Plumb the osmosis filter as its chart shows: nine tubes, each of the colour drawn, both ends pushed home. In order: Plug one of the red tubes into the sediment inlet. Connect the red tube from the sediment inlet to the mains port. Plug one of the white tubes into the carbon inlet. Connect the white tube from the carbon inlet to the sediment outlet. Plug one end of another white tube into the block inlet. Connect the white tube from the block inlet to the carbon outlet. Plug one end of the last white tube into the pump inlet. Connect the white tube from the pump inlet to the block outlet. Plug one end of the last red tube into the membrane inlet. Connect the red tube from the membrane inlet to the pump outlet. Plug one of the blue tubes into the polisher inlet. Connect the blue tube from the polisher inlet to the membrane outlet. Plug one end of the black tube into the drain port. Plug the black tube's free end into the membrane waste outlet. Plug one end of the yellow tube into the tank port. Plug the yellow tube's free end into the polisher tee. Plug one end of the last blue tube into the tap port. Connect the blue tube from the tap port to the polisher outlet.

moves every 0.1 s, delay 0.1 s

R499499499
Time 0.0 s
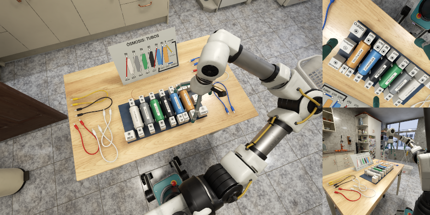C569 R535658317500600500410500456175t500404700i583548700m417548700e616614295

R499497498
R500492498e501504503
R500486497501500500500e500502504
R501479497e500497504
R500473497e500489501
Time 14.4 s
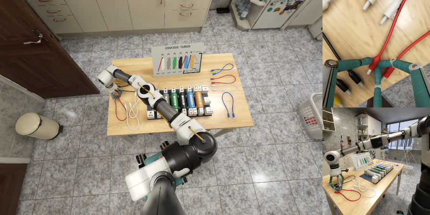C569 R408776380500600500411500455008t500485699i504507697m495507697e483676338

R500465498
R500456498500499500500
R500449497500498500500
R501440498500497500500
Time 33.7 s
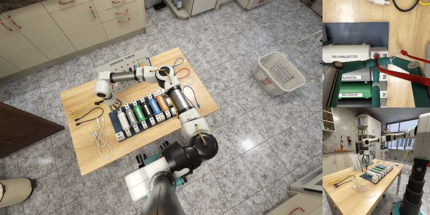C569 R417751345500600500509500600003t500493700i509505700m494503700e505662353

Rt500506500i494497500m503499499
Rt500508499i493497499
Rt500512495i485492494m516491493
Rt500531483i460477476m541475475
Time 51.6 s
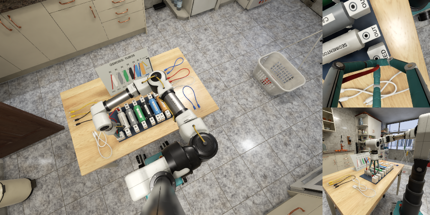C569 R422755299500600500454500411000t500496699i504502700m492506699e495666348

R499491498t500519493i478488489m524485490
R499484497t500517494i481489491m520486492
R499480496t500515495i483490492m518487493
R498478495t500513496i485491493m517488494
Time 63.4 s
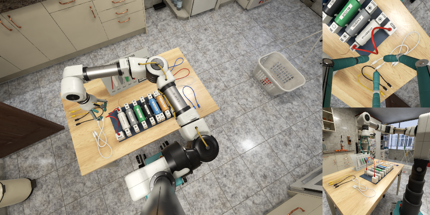C569 R410703319501600500424501435035t500476699i521512699m479512699e493638347

hold
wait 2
B500509500
B501525500
B502541500
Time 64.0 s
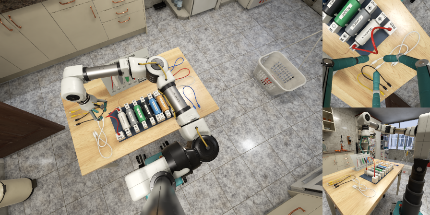C569 R408703319500600500424500435035t500476699i521512699m479512699e491638346

B502551500
B502552500
B501543500
B501526501
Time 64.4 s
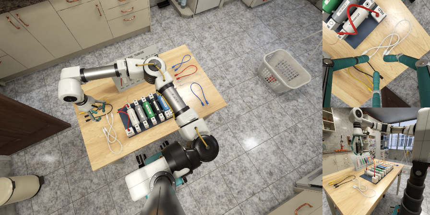C569 R408704318501600501424501435035t500476699i521512699m479512699e493638347

hold
hold
hold
hold
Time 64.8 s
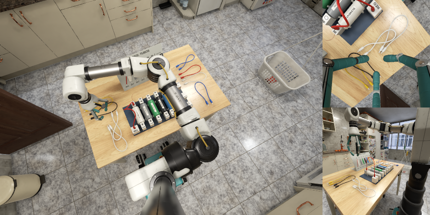C569 R412703321500600500424501435035t500476699i521512699m479512699e497638349

hold
hold
hold
hold
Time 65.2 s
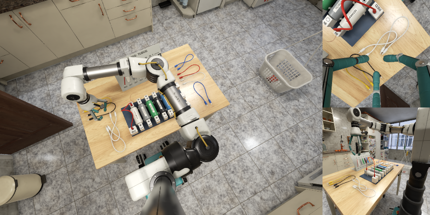C569 R410703319500600500424501435035t500476699i521512699m479512699e493638347

hold
hold
R494503511500506500500 B500500500
R486508523500512501500
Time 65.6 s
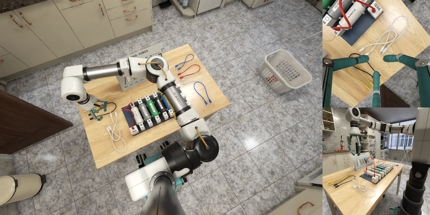C569 R410703320501600500424501435035t500476699i521512699m479512699e494638347

R479520534500517501500
R476532537500519501500
R478548534500519500500
R481560528500517500500
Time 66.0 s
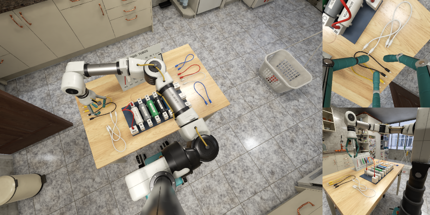C569 R402713332500600500412500453035t500476699i521512699m479512699e490644346

R486570520501513500500
R490575515501510501500
R494578509501507501500
R496577505
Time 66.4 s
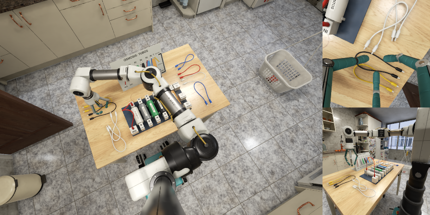C569 R399734338501600499407500464035t500476699i521512699m479512699e487653345

R497571503501503500500
R498562501
R499547500
R500533499
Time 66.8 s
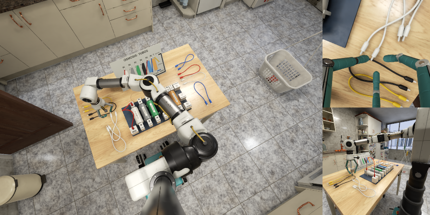C569 R398758339501600500405501467035t500476699i521512699m479512699e485666342

R500517499500500501500
hold
hold
hold
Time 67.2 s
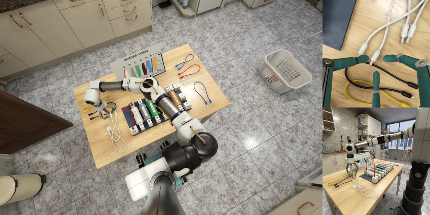C569 R398764339500600500405500467035t500476699i521512699m479512699e485671341

R499506498502500500500
R499514497504500501500
R499522495505500502500
R498525495506500502500
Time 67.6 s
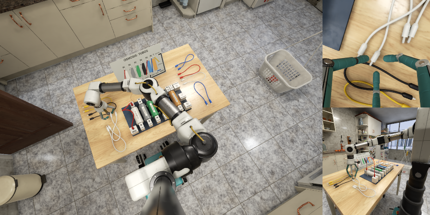C569 R398767339500600502405500467035t500476699i521512699m479512699e485672340

R499523496
R499519497503500501500
R499513499
R499508499
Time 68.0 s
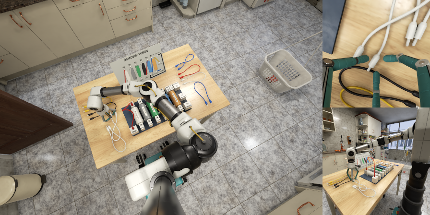C569 R397775339498600507405500467035t500476699i521512699m479512699e484675339

R499504499
hold
hold
Rt500503500i498499500m502499500
Rt500505500i496497500m504497500
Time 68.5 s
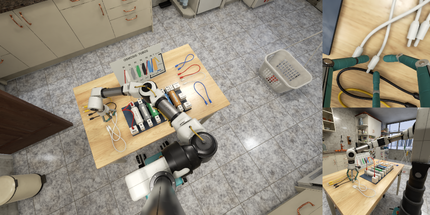C569 R397777339498600507405500467035t500476699i521512699m479512699e484677339

hold
Rt500505500i496498500m504498500
Rt500505500i496498500m504498500
Rt500505500i496498500m504498500
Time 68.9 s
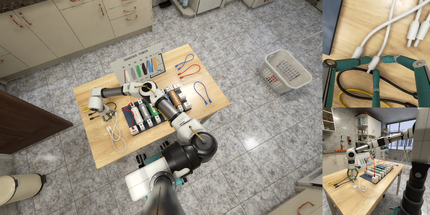C569 R397777339498600507405500467024t500482699i516509699m484510699e484677339

Rt500505500i496498500m504497500
Rt500499500i500499500m499500500
Rt500506497i493495497m507495497
Rt500513495i485491494m515491494
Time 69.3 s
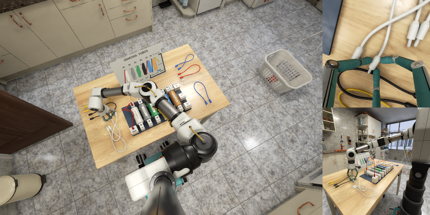C569 R397777339498600507405500467021t500483700i514508700m485509700e484677339

Rt500518493i480488491m520488491
Rt500512496i489491495m507493497
Ri494493497m505493498
Ri494492497m505493497
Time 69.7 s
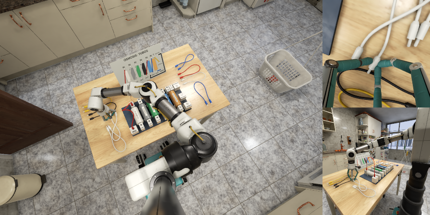C569 R397777339498600507405500467008t500485698i505507697m495507696e484677339

Rm506493497
Ri493492497m507492497
Rt500512496
R500494499t500513496i492491496m507492496
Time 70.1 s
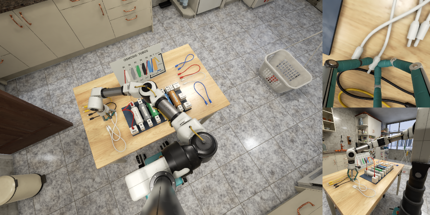C569 R397777339498600507405500467008t500485698i505507697m495507697e484677339

R500486499m508492496
R500475499t500514496m508491496
R500467499i491491495
R499458500i491490495m509491495
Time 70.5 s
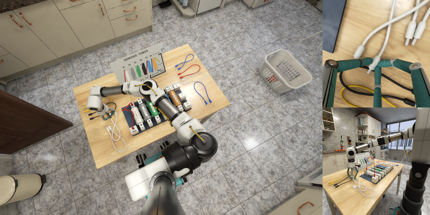C569 R397772339497600507405500467008t500485699i505507697m495507697e484675340

R500451501500499500500t500515495i490490495
R499441502500497500500m510490495
R500433502500496499500
R500426503500494499500i489489495
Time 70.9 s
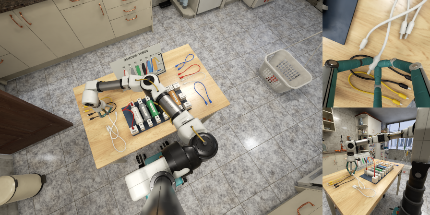C569 R397755339497600507406500466008t500485699i505507697m495507696e486666343

R500421504500493499500t500516494i489489494
R501418507500490499500
R501417508500488498500
R501417510500484498500
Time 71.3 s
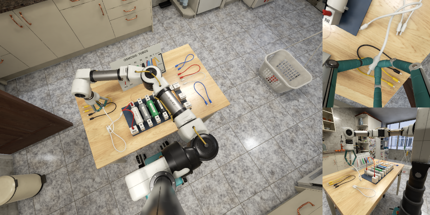C569 R397729342497600507410500457008t500486698i504507697m495507696e488653345

R501419513500481498500
R502421517500477498500
R503425520500474498500
R504431522500470498500
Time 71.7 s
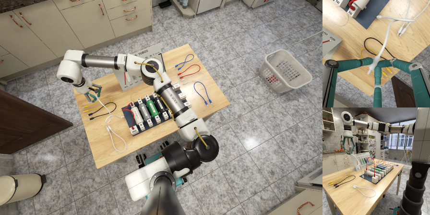C569 R398702347497600506422502438008t500486698i504507697m495507696e489639344

R505438524500467497500
R506446525501464497500
R508454527501462497500
R510463527501460498500
